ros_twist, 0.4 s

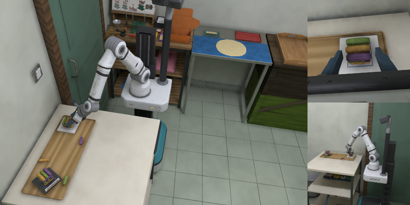R 462 -369 903, -1 -71 -70, -100 1 1, 68. Base. Camera 1472 268 2180, -70 -8 -71, -16 99 5

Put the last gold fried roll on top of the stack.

twist: {linear: {x: 0.047, y: -0.014, z: 0.062}, angular: {x: 0.01, y: -0.05, z: 0.11}}
gripper: {position: 0.068}
cmd_vel: {linear: {x: 0.000, y: 0.000}, angular: {z: 0.000}}
